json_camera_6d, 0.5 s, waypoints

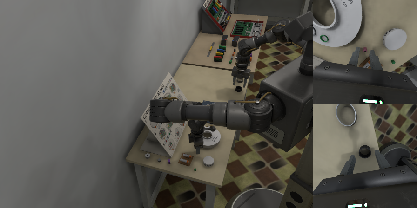R 561 -133 1892, 8 75 65, 88 25 -40, 58. L 223 248 1525, 9 76 65, 3 65 -76, 30. Base. Camera 1227, -9 -76 -65
{"right": {"position": [0.561, -0.133, 1.892], "rotation": [0.466, -0.609, 0.642, 0.881, 0.250, -0.403], "gripper": 0.058}, "left": {"position": [0.223, 0.248, 1.525], "rotation": [0.995, -0.091, -0.034, 0.033, 0.645, -0.763], "gripper": 0.030}, "base": [0.000, 0.000, 0.000]}

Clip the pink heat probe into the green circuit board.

{"right": {"position": [0.561, -0.133, 1.892], "rotation": [0.466, -0.609, 0.642, 0.881, 0.250, -0.403], "gripper": 0.058}, "left": {"position": [0.224, 0.257, 1.532], "rotation": [0.995, -0.091, -0.034, 0.033, 0.646, -0.762], "gripper": 0.030}, "base": [0.000, 0.000, 0.000]}
